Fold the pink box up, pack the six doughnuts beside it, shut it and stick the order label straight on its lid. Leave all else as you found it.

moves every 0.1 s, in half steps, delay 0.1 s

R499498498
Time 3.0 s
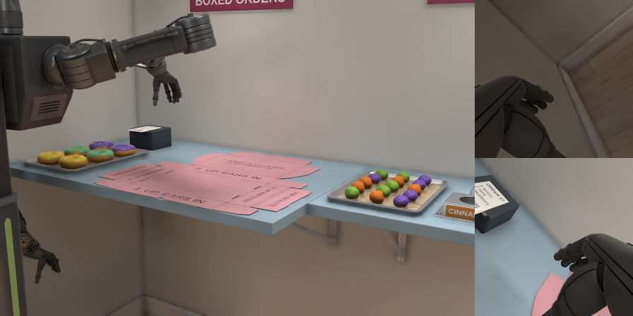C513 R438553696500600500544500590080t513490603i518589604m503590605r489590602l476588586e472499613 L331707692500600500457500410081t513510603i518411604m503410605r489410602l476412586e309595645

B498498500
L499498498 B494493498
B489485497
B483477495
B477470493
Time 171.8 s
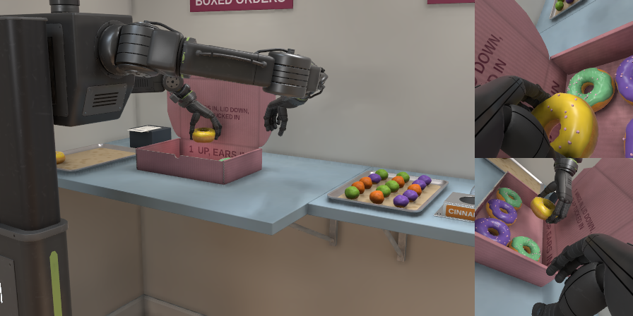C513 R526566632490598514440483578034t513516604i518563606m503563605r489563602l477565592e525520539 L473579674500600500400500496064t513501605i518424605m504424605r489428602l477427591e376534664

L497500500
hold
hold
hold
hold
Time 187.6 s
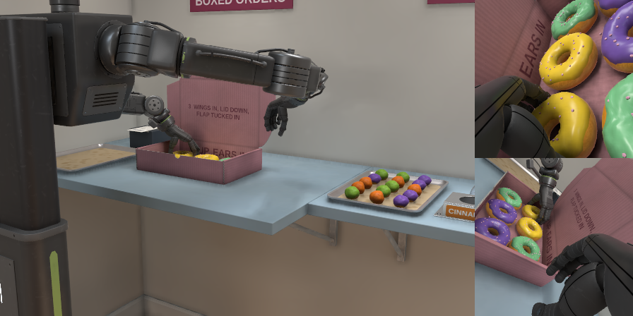C513 R527566632489598514440483578034t513516604i518563606m503563605r489563602l477565592e525520539 L454600689500600500400500496070t513503604i517419605m504421605r489424602l477425592e363543661

hold
hold
hold
L497496497
hold
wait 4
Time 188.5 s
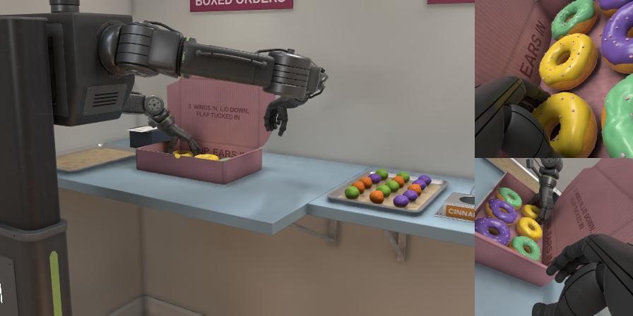C513 R527566632489598514440483578034t513516604i518563606m503563605r489563602l477565592e525520539 L454600689500600500400500496070t513503604i517419605m504421605r489424602l477425592e363543661

hold
hold
R501490504500510510500t500499501i500501500m500501500r500501500l500501500
R505484509501520523500 L496500495t500498501i500500499m500497500r500497500l499496498
R507478515501528530500t500499500 Lt500507499i500493498m500490499r500488499l499488495
R510478515503530534500 L495498494t500513496i500487496m500485497r500482497l500486493
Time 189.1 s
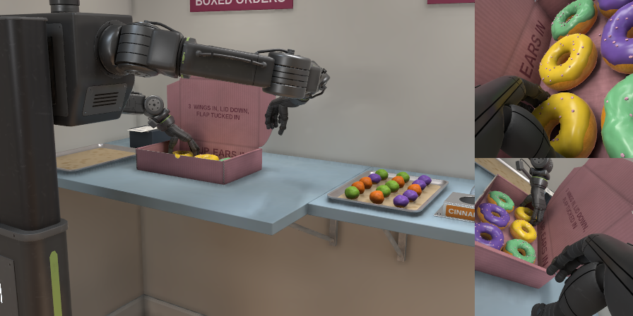C513 R527565633483597515447478582036t513515605i518563606m503564605r489564602l477566592e525521539 L453600689500600500400500496073t513504604i518418605m504419605r489422602l477424591e363543661

R508478516503532534500 Lt500512495i500488496m500487496r500484496l499484491
R510478515503532534500 Lt500509495i500491496m500492497
R509478514503534534500 L497494497t500504498i500496499
R509478514503534534500e501502494 L497484497t500501500i500499500
R506478513503534534500 L496458498t501499500i500502500e495478512
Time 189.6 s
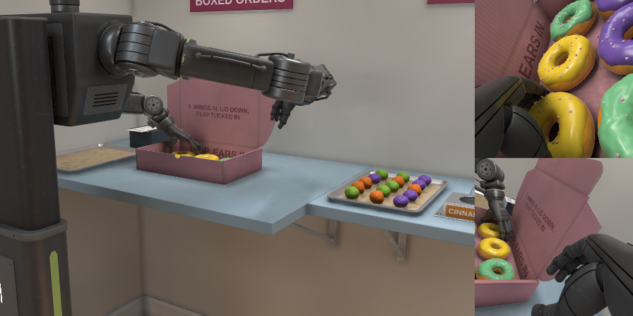C513 R529560637463590523475466591036t513515604i518564606m503564605r489564602l477566592e524522538 L453600688500600500400500496081t513518599i518402600m503404601r489404598l476407582e362543661

R506478513503532534500 L497430497t500499500i500502500
R506478513503532534500 L502404493
R507480512504534536500 L501392486
R507480512504534536500 L474398488
R507480512503532534500 L445416494
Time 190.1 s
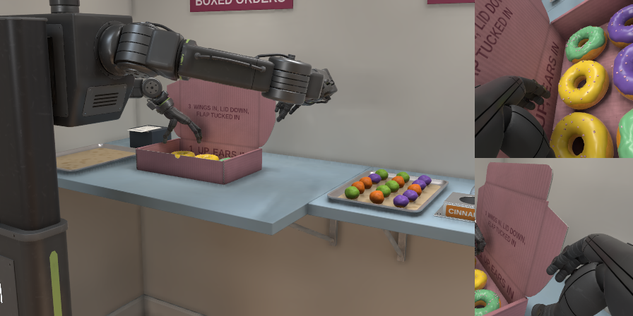C513 R531555641447576538511462592036t513515604i518564606m503564605r489564602l477566592e524523535 L453581687500600500400500496081t513517599i518405600m503404601r489404598l476406582e358535665

R502486509501522523500e497512497 L446448498
L466476500
hold
hold
hold
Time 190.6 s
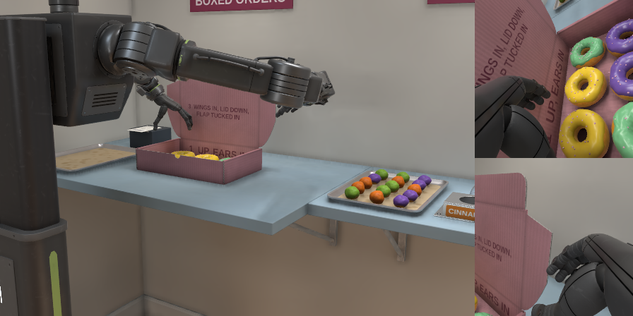C513 R531553642443570543524464590036t513515604i518564606m503564605r489564602l477566592e524525534 L446574687500600500400500496081t513517599i518405600m503404601r489404598l476406582e352532665

hold
hold
hold
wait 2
R498494507502510512500 L475486505513504494500t500497502i500502501m500502502r500502502l500507505
R499488514502520524500 L451476512528508487500t500492504i500507504m500508504r500507504l501511507
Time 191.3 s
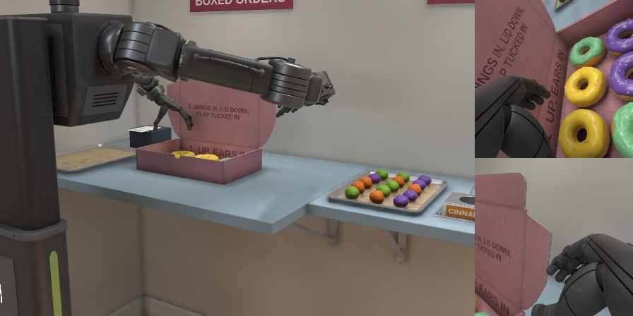C513 R531553642443570543524463590036t513515604i518564606m503564605r489564602l477566592e524525534 L446574687500600500400500496081t513517599i518405600m503404601r489404598l476406582e351532665

R497484521503530532500e496516498 L430466519539510481500t500489505i500510505m500512504r500511504l501513507
R495482522503532534500e497512500 L421464521540512480500t500490503i500510504m500512502r500512502
R495484522503532534500 L421464524540510480500t500492502i500510502m500511501r500511501l500508504
R498484523503532534500 L424466524539510478500t500494501i500510501m500512500r500512500l500508502
R498486523503532534500 L434466524535508479500t500497500i500511500m500512500r500512500l500507502
